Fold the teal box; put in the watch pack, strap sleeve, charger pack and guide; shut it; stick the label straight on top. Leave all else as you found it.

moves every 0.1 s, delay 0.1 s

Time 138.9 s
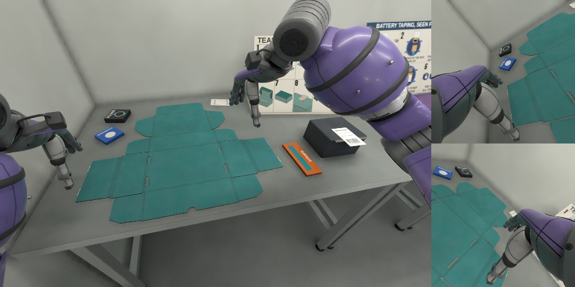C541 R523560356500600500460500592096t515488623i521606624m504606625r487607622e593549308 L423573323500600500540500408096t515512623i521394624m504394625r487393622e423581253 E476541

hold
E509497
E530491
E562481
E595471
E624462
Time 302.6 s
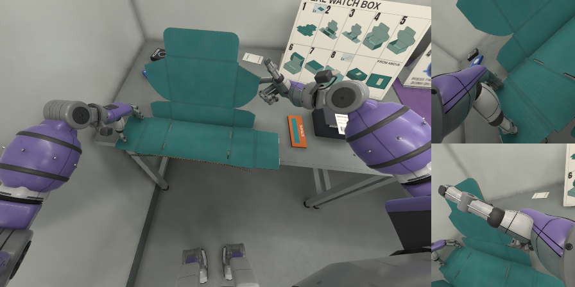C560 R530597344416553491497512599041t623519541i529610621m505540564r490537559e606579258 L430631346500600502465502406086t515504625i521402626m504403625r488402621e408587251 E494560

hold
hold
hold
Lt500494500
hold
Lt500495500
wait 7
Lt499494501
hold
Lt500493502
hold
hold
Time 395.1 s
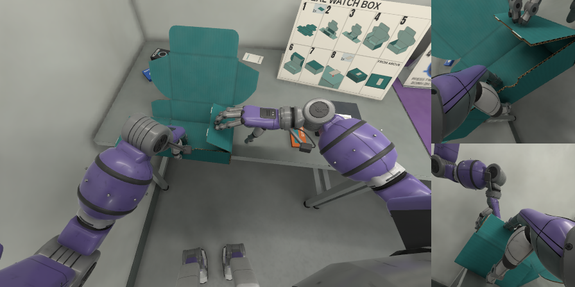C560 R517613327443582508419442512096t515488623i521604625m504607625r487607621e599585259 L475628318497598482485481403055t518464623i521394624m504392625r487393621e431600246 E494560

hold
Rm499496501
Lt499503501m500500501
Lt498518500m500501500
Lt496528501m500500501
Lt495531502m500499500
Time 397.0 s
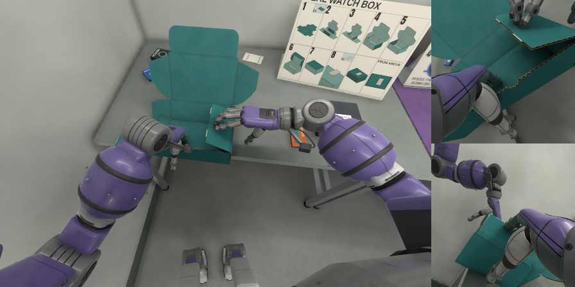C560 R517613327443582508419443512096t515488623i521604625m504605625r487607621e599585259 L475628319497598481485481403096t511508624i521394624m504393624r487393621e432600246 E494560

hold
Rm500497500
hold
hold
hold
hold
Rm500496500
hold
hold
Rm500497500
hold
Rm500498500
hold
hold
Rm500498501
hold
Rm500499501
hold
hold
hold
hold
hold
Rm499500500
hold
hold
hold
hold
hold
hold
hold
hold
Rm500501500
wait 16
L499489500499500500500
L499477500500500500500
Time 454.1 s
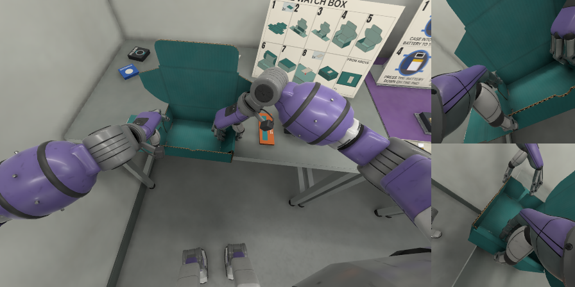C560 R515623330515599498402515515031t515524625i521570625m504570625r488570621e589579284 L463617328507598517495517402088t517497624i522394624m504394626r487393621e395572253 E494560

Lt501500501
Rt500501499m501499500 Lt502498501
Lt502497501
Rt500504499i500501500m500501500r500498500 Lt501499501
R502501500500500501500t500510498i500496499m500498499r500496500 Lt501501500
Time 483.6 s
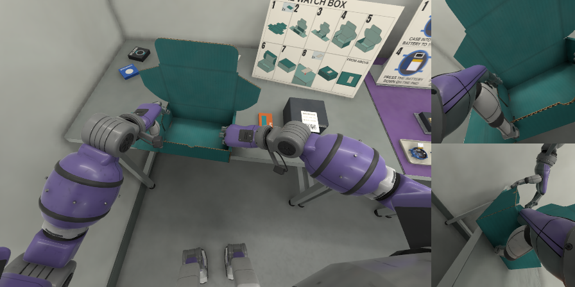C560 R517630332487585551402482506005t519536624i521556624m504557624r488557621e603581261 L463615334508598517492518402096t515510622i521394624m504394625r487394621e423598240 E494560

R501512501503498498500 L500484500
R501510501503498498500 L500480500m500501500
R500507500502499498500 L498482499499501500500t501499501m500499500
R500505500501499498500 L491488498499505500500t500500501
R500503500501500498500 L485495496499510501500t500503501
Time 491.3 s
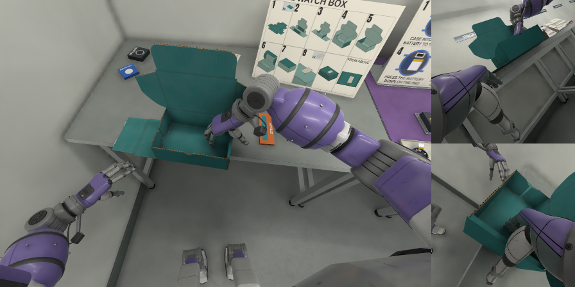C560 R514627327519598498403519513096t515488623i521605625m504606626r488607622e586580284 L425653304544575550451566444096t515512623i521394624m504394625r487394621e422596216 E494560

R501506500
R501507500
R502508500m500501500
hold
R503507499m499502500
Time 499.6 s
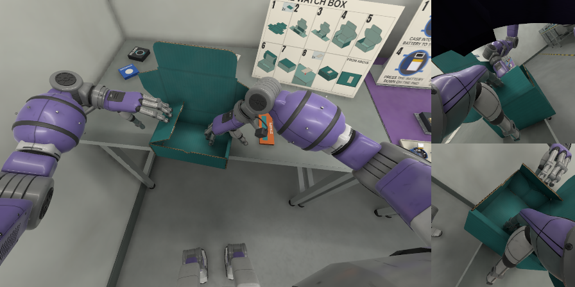C560 R514629329516599499402516514096t515488623i521605625m504607625r488607622e587581283 L456612338551586501415550514096t516512623i521402626m504393625r488393621e415579274 E494560

Rm501500502 L507509507503504504500i500500499
L504508506503503504500i500499499
L503508505503503504500i499500500
R502509497 L503508505503503504500
L502507504502502503500
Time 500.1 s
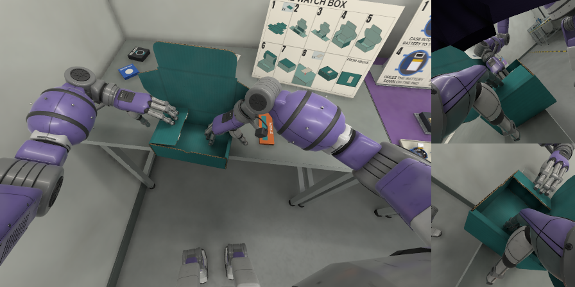C560 R513628329516599499402516514096t515488623i521605625m504607626r488607622e587581283 L459616341546589502413545523096t516512623i521400625m504393625r488393621e418578278 E494560

Rm501500501 Li499504501
L500502502
hold
R502508498m501500500 Li499504501
hold
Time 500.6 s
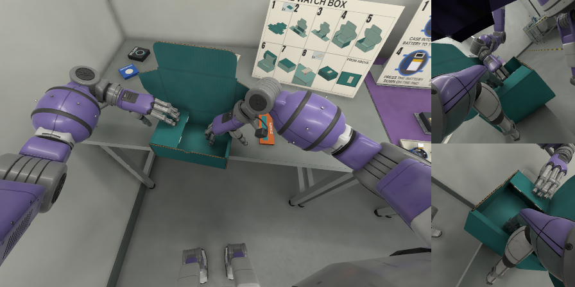C560 R513628329516599499402516514096t515488623i521605625m504606626r488607622e587581283 L459618342544590503413542525096t516512623i521401626m504393625r488393621e419578279 E494560

hold
R502508498
hold
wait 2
Li500503500
hold
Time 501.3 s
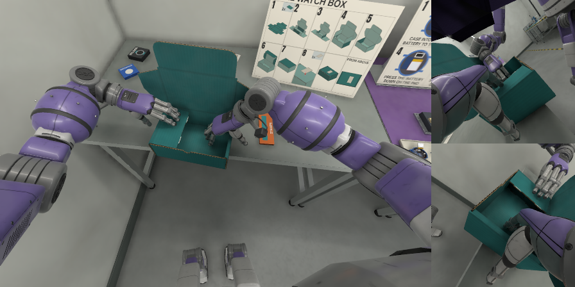C560 R513629329516599499402516514096t515488623i521605625m504606625r488607622e587581283 L459618342544590503413542525096t516512623i520402626m504393625r488393621e419578279 E494560

hold
Rm501500502 Li500504502
Li500505502
hold
Li500502500
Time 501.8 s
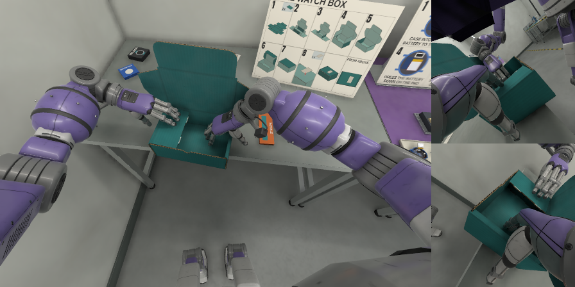C560 R513629329516599499402516514096t515488623i521605625m504606625r488607622e587581283 L459618342544590503413542525096t516512623i521402627m504393625r488393621e419578279 E494560

R503509497 Li500497499
Li500493498
Rm502501501 L500501500500500501500t499492502i500491498m500504500r500504500
L503501500501500504500t499486501i500491497m500509500r500509500
L505501500502499507500t500484501i500493498m500512500r500512500
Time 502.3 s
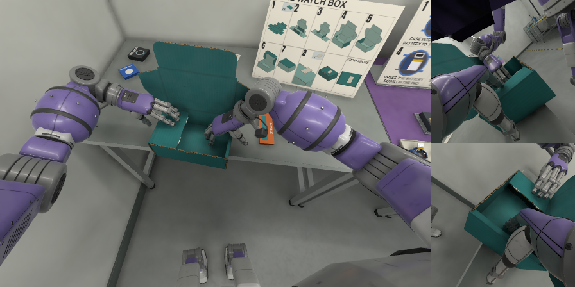C560 R513629328516599499402516514096t515488623i521605625m504606626r488607622e587581283 L459618342543590503412541525095t515509624i521402627m504395625r488395622e419578279 E494560

L505501499502498509500t500489500m500512500r500512500
L505501498502499509500t500496500i500496499m500512500r500512500
L506501499502499508500t500499500i500498499m501500500r500501500
L505501499502499508500t500492500i500503501m501499500r500497500
L504501500502499508500
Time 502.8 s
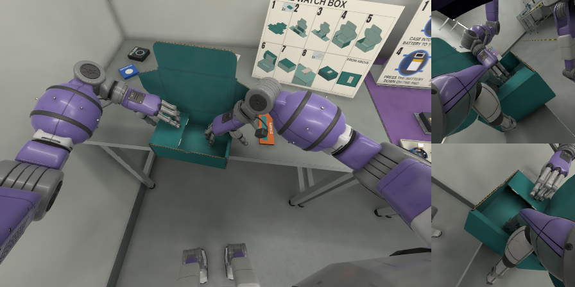C560 R513629328516599499402516514096t515488623i521605625m504607625r488607622e587581283 L461618341530595507407528525077t515496625i521397625m504409625r488410622e417579276 E494560

Rm501500500 L503502500502499508500i500503501
L503504500502498508500t500494500i500504501m500504500r500502500
L503504499502498508500t500494500i500505501r500503500
R502508498 L503504499501499509500t500496500i500503500
Rm502500502 L503503500501499508500i500501499m500503500r500503500
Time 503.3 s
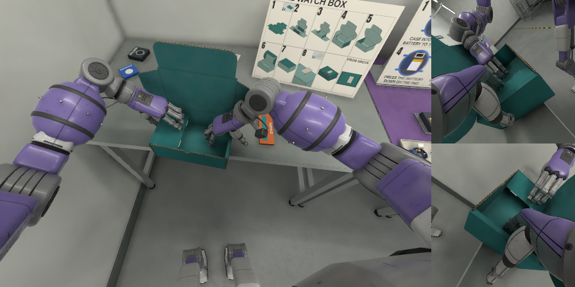C560 R513629328516599499402516514096t515488623i521605625m504607624r488607622e587581283 L463619341514598512403511523062t515484625i520405627m504409625r488408622e416580274 E494560

L502502501t500499500i500500499m500503500r500503500
Li500499498
R502509497 Lt500498499
Li500500498m500501500r500501500
L499502501500500501500t500498499m500502500r500502500
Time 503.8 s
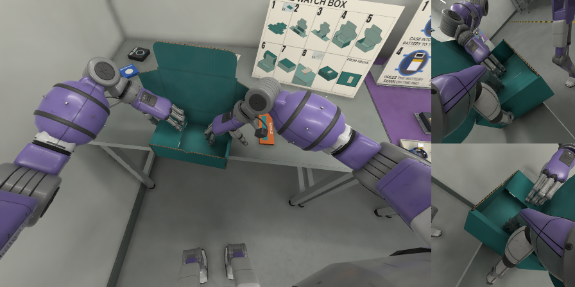C560 R513629329516599499402516514096t515488623i521605625m504606625r488607622e587581283 L463620341508599513403505522058t515483624i520407627m504412625r488411622e416580275 E494560

L498503501t500499500
L496504501500501502500
Rm501500502 L495504501
L495504501500500502500
L496505501
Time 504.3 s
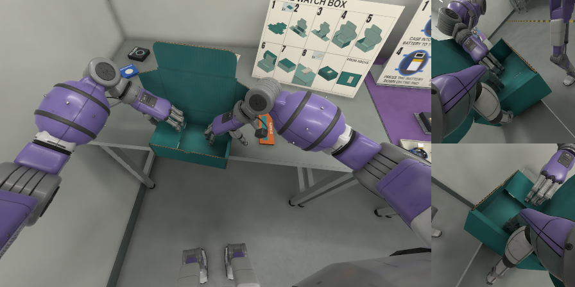C560 R513629329516599499402516514096t515488623i521605625m504607625r488607622e587581283 L462621341506599513403503523057t515481624i520407626m504411625r488413622e416579275 E494560

Rm501500501 L497506500
R502509498 L498505500
L498505501500500500500
Lt500497500i500503500m500505500r500503500
hold
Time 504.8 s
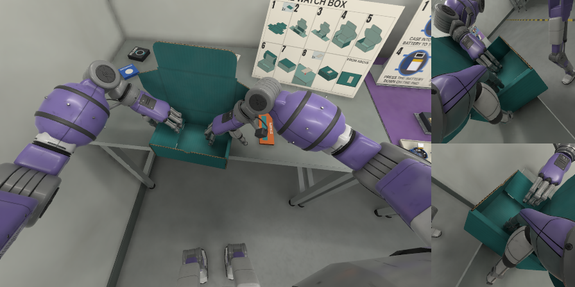C560 R513629329516599499402516514096t515488623i521605625m504606625r488607622e587581283 L461623341506599513403503523056t515481624i520407626m504412625r488413622e416580274 E494560

hold
Lt500498500i500503500m500505500r500502500
Lt500498500r500502500
L499501500
L497503500501500499500t500498500i500502500m500505500r500502500
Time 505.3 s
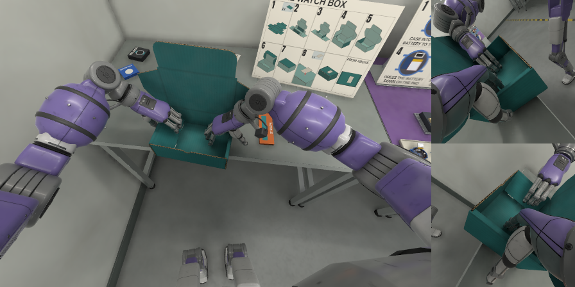C560 R513629329516599499402516514096t515488623i521605625m504606625r488607622e587581283 L461624341506599513403503523049t515477624i520411626m504414625r488417622e416580274 E494560

L496504501502500498500t500498500i501503500
R502508497 L496505501502500498500m501505500r500502500
L497504500502500499500t500498500m501505500r500502500
L498503500t500498500i500502500m500505500r500502500
Lt500497500i500502500m500505500r500502500
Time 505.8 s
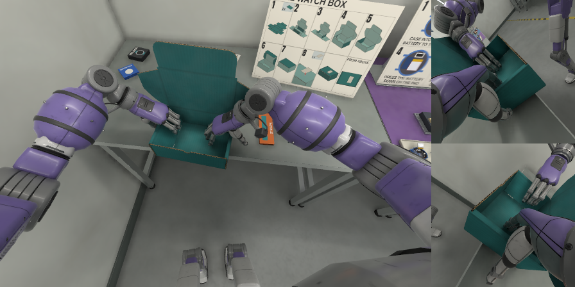C560 R513629328516599499402516514096t515488623i521605625m504606625r488607622e587581283 L460625341508598516403505523045t516475624i521413626m504417625r488419622e415580273 E494560

Li500503500m500505500r500502500
Lt500498499m500505499r500502500
Rm501500500 Lt500498499i500503500m500506499r500503500
Lt500498499
hold
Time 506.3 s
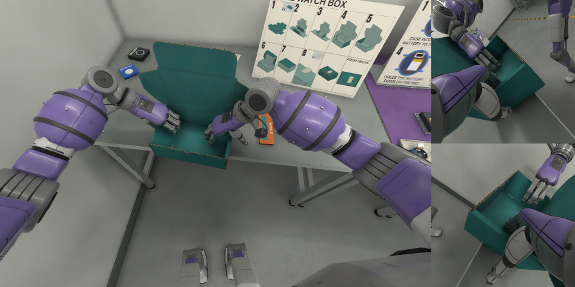C560 R513629328516599499402516514096t515488623i521605625m504607625r488607622e587581283 L460625341508598516403504523038t516471623i521417626m503420625r488422622e415581272 E494560

Rm501500501 Lt500499500
R502508498 Lt500499500i500501499m501505499
Rm501499502 Lr500502500
Lt500499500i500502500
hold
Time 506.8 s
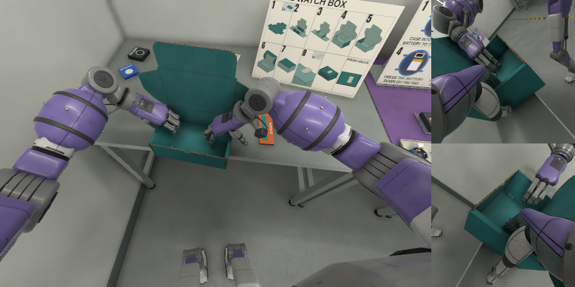C560 R513629329516599499402516514096t515488623i521605625m504607625r488607622e587581283 L460625341508598516403504523035t516470623i521418625m504421625r488423622e415581272 E494560

Lt500499500
Lt500499500m500505500r500502500
Li500501500
Rm501500502 Lt500499500
Lt500499500i500502500m500505499r500502500
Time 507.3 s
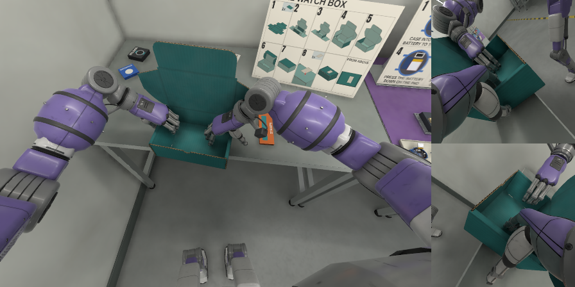C560 R513629329516599499402516514096t515488623i521605625m504606625r488607622e587581283 L460625341508598516403504523032t516469623i521420625m504423626r488425622e415581272 E494560

Lt500497500i500502500m500505499
R503509497 Lt500496500i500503500m500506499r500502500
Lt500495499i500503500m500506499
Lt500494498i500504499m500507498r500503500
Lt500493498i500505499m500507499
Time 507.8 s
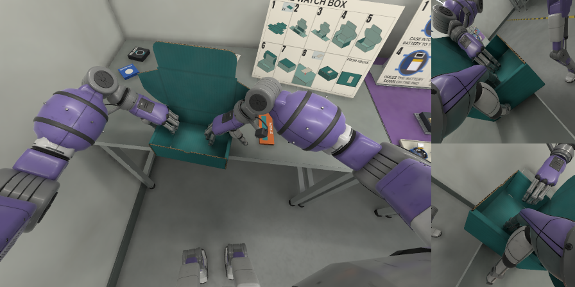C560 R513629328516599499402516514096t515488623i521605625m504607626r488607622e587581283 L460625341508598516403504523026t516465623i521423625m504425625r488427622e415581272 E494560

Lt500493498i500505499
Lt501492498m500506499r500502500
Rm501500501 Lt501490497i500504500m500506499
Lt501489496i500505499m500507498r500502500
Lt501488496m500508498
Lt501486495i500506499r500504499
Lt501485495m501508498
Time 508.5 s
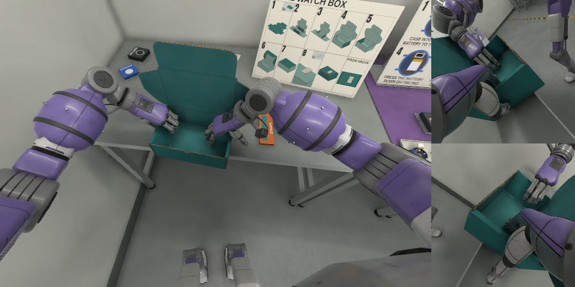C560 R513629328516599499402516514096t515488623i521605625m504607626r488607622e587581283 L460625341508598516403504523021t516464623i521427625m504428626r488429622e415581272 E494560

Lt501484494i499507499m501508498r500504499
Rm501499500 Lt502483494i499507499m501509498
Lt502481493i499508499
Lt502480492m500509497r500504499
R502508498 Lt502479491i500509498m500510497
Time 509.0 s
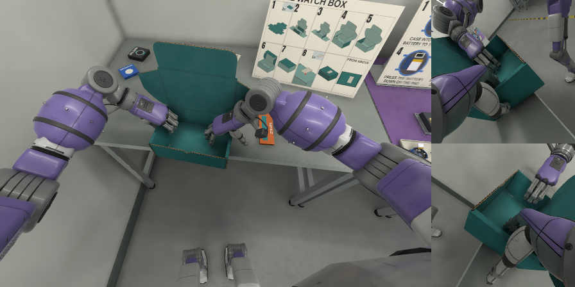C560 R514629328516599499402516514096t515488623i521605625m504607624r488607622e587581283 L460625341508598516403504523019t516463623i521428625m504429626r488430622e415580272 E494560

Rm501499502 Lt502477491i500510498m500511497
Lt502476490
Lt503475489i500511497m500511496
R503509497
Rm501500502 Lt503473487i500512497m500512496r500504499
hold
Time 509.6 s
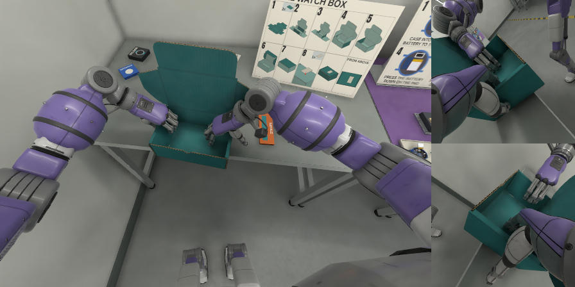C560 R513629328516599499402516514096t515488623i521605625m504606625r488607622e587581283 L460625341508598516403504523018t516463623i521429625m504430626r487431622e415580272 E494560

Lt503471486i499512497r500504499
R503509498
hold
hold
hold
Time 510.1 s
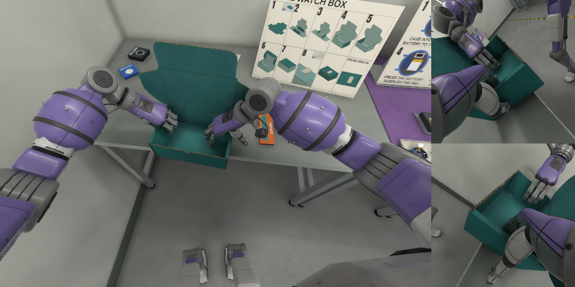C560 R513629329516599499402516514096t515488623i521605625m504606625r488607622e587581283 L459625341508598516403504523016t516462623i520430625m503431626r487432621e415580273 E494560

R503508497
Lt504472485i500511497m501511496r501504499
hold
hold
hold
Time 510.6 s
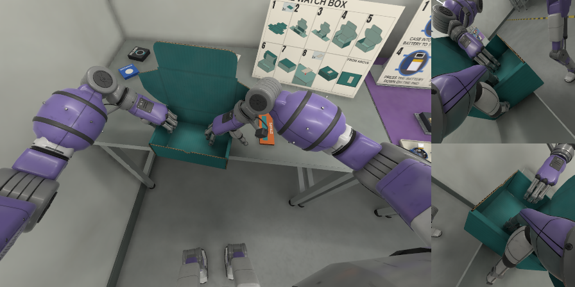C560 R514628328516599499402516514096t515488623i521605625m504606625r488607622e587581283 L459626341508598516403504523013t516461622i521432624m504432625r488433621e415580272 E494560

hold
hold
Rm501501501
Li500508498r500503499
Lt503474487
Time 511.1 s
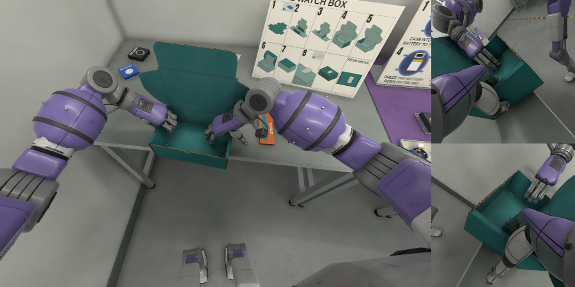C560 R514628328516599499402516514096t515488623i521605625m504606625r488607622e587581283 L459626341508598516403504523011t516460622i521433624m504434625r488434621e415580272 E494560

hold
hold
hold
hold
Rm502501501 L503499500499500497500t503473486r500502500
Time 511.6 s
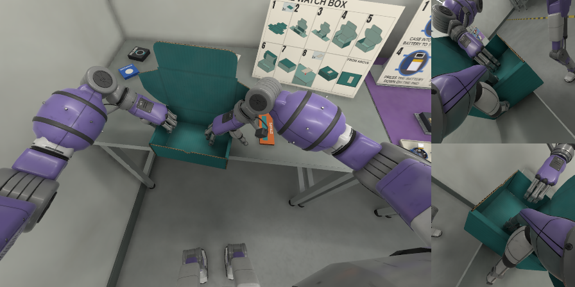C560 R514628328516599499402516514096t515488623i521605625m504606625r488607622e587581283 L459626341508598516403504523011t516460622i521434624m504434625r488434621e415580272 E494560

L502499500499500495500
L502499500499500495500
Rm501501500 L502499500499501496500r500503499
L503499500499501495500t503475487r500504499
L503498500499501495500
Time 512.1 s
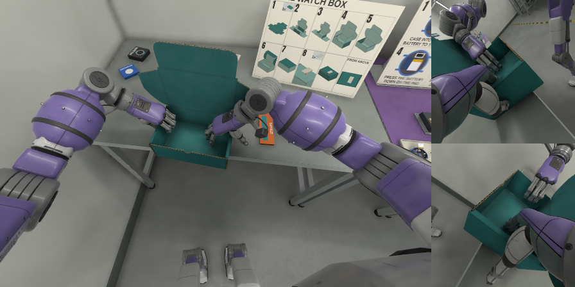C560 R514629328516599499402516514096t515488623i521605625m504606625r488607622e587581283 L459626341514598514403511524009t516458622i521434624m504435625r488434621e416580273 E494560

L503498500499500495500
R502508498 L503497500499500495500t502475487i500507498m500509497
Rm501503501 L502498500499501495500r500503499
L502498501499501495500
L502498501499500495500r501504499
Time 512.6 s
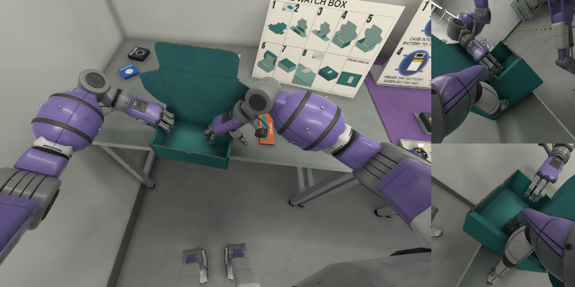C560 R514629328516599499402516514096t515488623i521605625m505605625r488607622e587581283 L459625341522597512405519524004t516456621i521437623m504437624r487436621e416581273 E494560

Rm500504501 L503497501500500495500
hold
Rm500505501 L503498500500500498500
Rm500506501 Lr500505498
hold
Rm499507501
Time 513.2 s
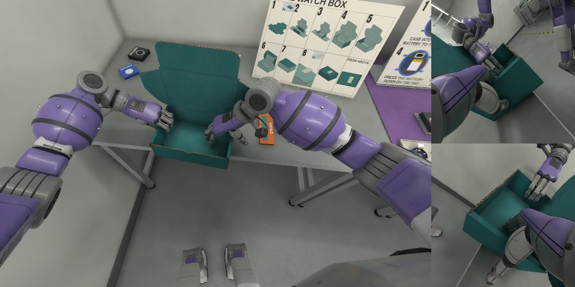C560 R514628328516599499402516514096t515487623i521605625m505604625r488607622e587581283 L458625341527596512406524525004t516456621i521437623m504437625r488435621e417581273 E494560

Li499507498
L503498501
Rm499508500 Lt503476487
R502508498
Rm499509500
Rm499509499
L503498501501500501500
L503499500502499502500r500505498
Rm499509499 L503500500502499503500t503476488e495500496
Rm499509499 L503500500502499503500
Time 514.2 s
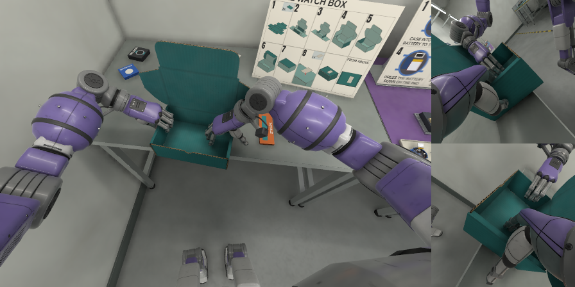C560 R514628328516599499402516514096t515487623i521605625m504605626r488607622e587581283 L458626341524596513405520524004t516456621i520437624m504437625r487436621e416581273 E494560

Rm500509499 L503499501503499503500r501505498
Rm500510498 L503500500503499503500
L503501500502499502500
L503502500502500501500
L502503499502500501500
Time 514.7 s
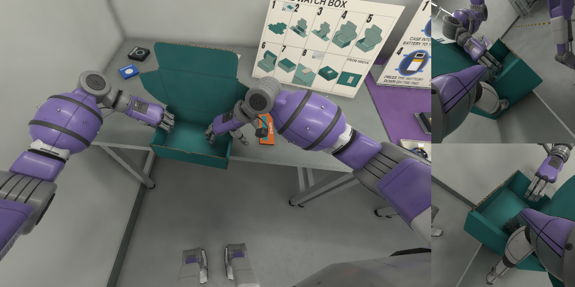C560 R514628328517599499402517514096t515487623i521605625m504606625r488607622e587581283 L458626341518597518404514524004t516456622i520437624m504437625r488436621e414581271 E494560

R501508498 L502505499502499501500
L502506499502499501500
L502507499
hold
Li500506499
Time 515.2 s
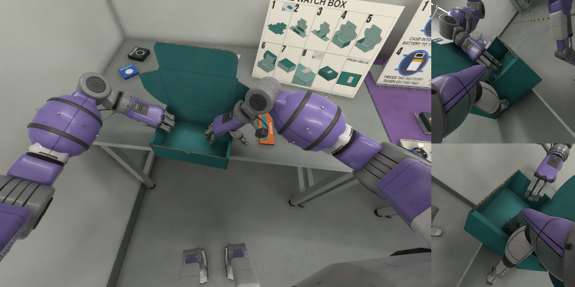C560 R514628328517599499402517514096t515487623i521605625m504606625r488607622e587581283 L458626341517596521404511524003t516455621i520437624m504437625r488436621e414581270 E494560

L502507500500500501500
hold
Rm500510499
hold
R501505499 L502506500
R501495499m501510499 L500504499
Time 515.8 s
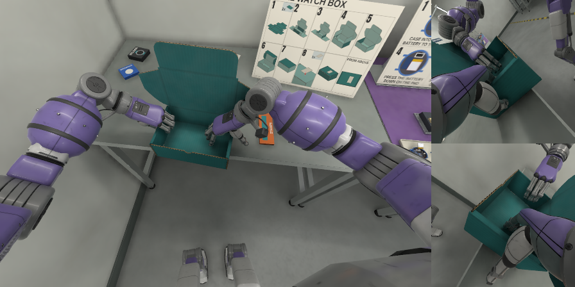C560 R514628328517599498402517514096t515487623i521605625m503607625r488607622e587581283 L458626341516596522404511525003t516455621i521436624m504436625r488436621e413581270 E494560

R500482500m501509499 L498501500
R499470502m501498500 L497501503499499500500t503478489i500508498m501510496r500506498
R499466502m500492501 L496501506500498500500
R499468501m500492501 L496502508500498500500i500512496m501513495
R499470500m500495501 L495502508500498500500
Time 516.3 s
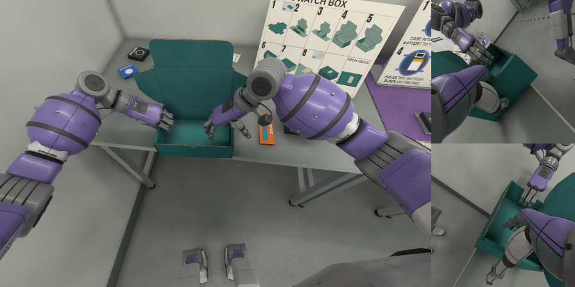C560 R514614328519598498403519513096t515488623i521605625m504609625r488607622e587576287 L457626343516596521403511523003t518453621i521434625m504436625r487438620e414580271 E494560

R499469500 L495502508
R500470500 L496502508500498500500t500479489i500514495r500504498
R508474499500500502500 L496502508
R519478499500500505500 L496501509500498501500
R524481499500500506500 L496502509
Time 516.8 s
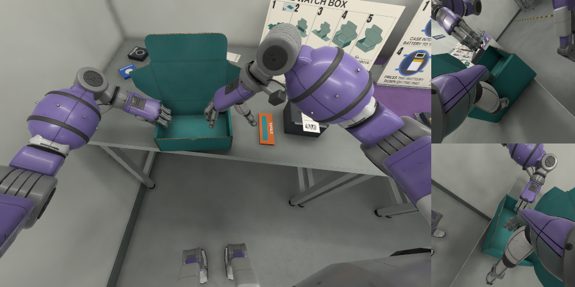C560 R518599328516599498402516514096t515488623i521605625m504607626r488607622e591571289 L455626347516596521403511521002t518453621i521434624m504437625r487439619e415579274 E494560

R524481499500501505500 L496502509501498500500t499479489i499514496r501503499
R524481499499501505500 L495502509
R525481499499501505500 L495502509500498500500
R526481500500501506500 L495502510
R525482499500500505500 L495502510500498500500t498480489
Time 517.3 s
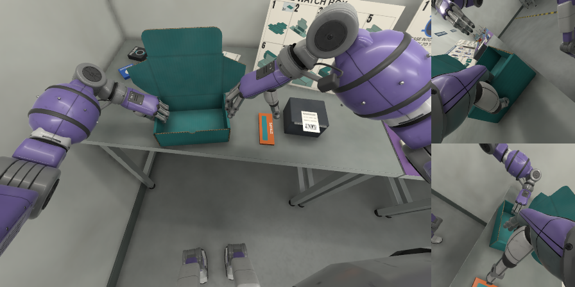C560 R529589327507600498401507515096t515488623i521605625m504607626r488607622e601567284 L453626352515596522402511518002t518453621i521434625m504437625r488439620e417578277 E494560

R524484496500501503500 L495502510
R524486493 L494502510500498501500
R525488492499502500500 L494502510500498501500
R525489492 L495502510500498500500
R524489492500502500500 L495501510500498500500t497480490
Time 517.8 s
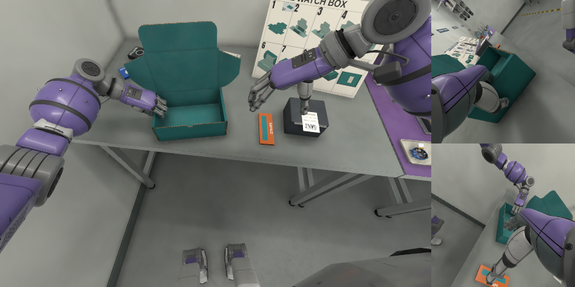C560 R542581324502600498402503517096t515488623i521605625m504607626r488607622e612559275 L450626357515596522402511516002t518453621i521433625m504437625r488439620e419575281 E494560

R525488492500502500500 L494501511
R525489492 L495502511501498501500
R523489492499502499500 L496502510
R514493495 L497502506500498500500
L498502503
